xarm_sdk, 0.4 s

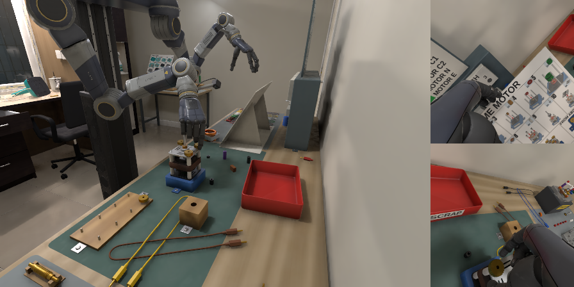R 440 -15 938, 0 0 -100, 79 -61 0, 24, tips 15 19 124, 15 74 126, 6 43 74, -10 40 66, -21 39 59. L 331 447 1134, 0 0 -100, -100 0 0, 96, tips 15 12 123, 21 -106 124, 4 -106 125, -13 -107 122, -28 -104 102. Base. Camera 855 -502 1202, -53 75 -39, 81 59 2
right.set_servo_cartesian([439.6, -15.1, 937.8, -179.8, 0.1, 52.5])
right.set_gripper_position(214)
right.move_thumb(15.4, 19.4, 124.4)
right.move_index(15.4, 74.0, 125.6)
right.move_middle(6.2, 43.2, 74.0)
right.move_ring(-9.8, 40.0, 65.7)
right.move_little(-21.4, 38.9, 59.4)
left.set_servo_cartesian([330.7, 447.3, 1133.8, 179.9, 0.0, -90.0])
left.set_gripper_position(850)
left.move_thumb(15.0, 12.0, 123.1)
left.move_index(21.1, -105.7, 124.2)
left.move_middle(4.0, -106.2, 125.3)
left.move_ring(-12.5, -106.9, 121.5)
left.move_little(-28.1, -104.4, 102.2)
base.move(0.0, 0.0, 0.0)

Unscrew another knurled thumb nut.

right.set_servo_cartesian([440.3, -14.8, 936.6, -179.9, 0.0, 52.6])
right.set_gripper_position(215)
right.move_thumb(15.4, 19.8, 124.5)
right.move_index(15.4, 73.5, 125.5)
right.move_middle(6.2, 43.2, 74.2)
right.move_ring(-9.8, 40.0, 65.8)
right.move_little(-21.3, 39.3, 59.1)
left.set_servo_cartesian([330.8, 448.2, 1133.4, 179.9, -0.2, -90.0])
